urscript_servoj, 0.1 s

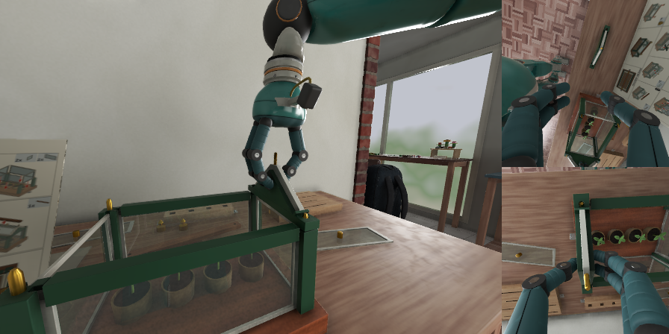R joints 108 68 -87 108 108 -80 -29, 436 -176 189, 2 6 -100, 0 100 6, 16, tips 0 -16 144, 12 16 146, -12 17 146. L joints 115 89 -73 123 -57 100 77, 315 255 312, -1 0 -100, 97 26 0, 45, tips 0 32 146, 12 -31 147, -12 -31 147. Torso joints 482. Base. Head -22 8. Camera 194 -35 248, 92 -37 -14, -37 -93 0
servoj([1.8779, 1.1800, -1.5241, 1.8862, 1.8865, -1.3888, -0.5092]) # right
rq_move(223) # right
set_thumb([0.000, -0.016, 0.144]) # right
set_index([0.012, 0.016, 0.146]) # right
set_middle([-0.012, 0.017, 0.146]) # right
servoj([2.0085, 1.5555, -1.2675, 2.1500, -0.9892, 1.7400, 1.3487]) # left
rq_move(164) # left
set_thumb([0.000, 0.032, 0.146]) # left
set_index([0.012, -0.031, 0.147]) # left
set_middle([-0.012, -0.031, 0.147]) # left
set_torso([0.482])
set_base([0.000, 0.000, 0.0000])
set_head([-0.3824, 0.1403])

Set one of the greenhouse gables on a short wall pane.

servoj([1.8646, 1.1753, -1.5286, 1.8897, 1.8751, -1.3775, -0.5056]) # right
rq_move(253) # right
set_thumb([0.000, 0.012, 0.129]) # right
set_index([0.012, -0.008, 0.135]) # right
set_middle([-0.012, -0.007, 0.135]) # right
servoj([2.0086, 1.5539, -1.2679, 2.1479, -0.9900, 1.7404, 1.3484]) # left
rq_move(163) # left
